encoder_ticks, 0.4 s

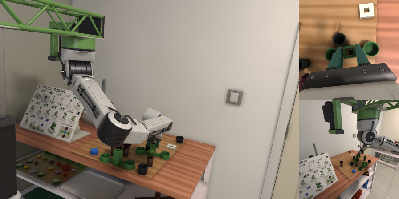R joints 123 69 -107 115 -105 51 -20, 627 -269 74, 56 12 -82, 21 -98 -1, 37. Torso joints 499. Base. Camera -458 -707 570, 89 40 -21, 43 -90 10
3448,2830,827,3356,854,2629,1820,37,499,0,0,2048

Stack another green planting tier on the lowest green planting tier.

3448,2830,827,3356,854,2629,1820,29,499,0,0,2048
